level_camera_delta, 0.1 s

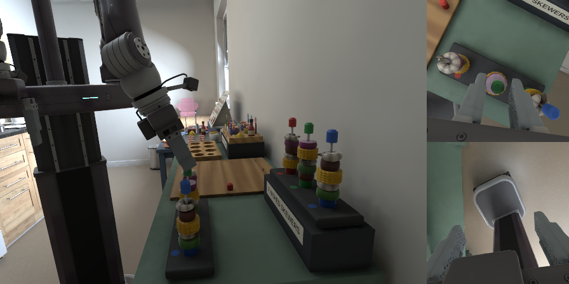R -424 87 450, 0 100 0, -94 0 -34, 94. L -64 143 458, 38 92 14, 34 1 -94, 32. Base. Camera 317, -1 23 97, 100 4 0

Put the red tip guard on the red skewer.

R500500500500500500500 L507483514500500500500 B500500500
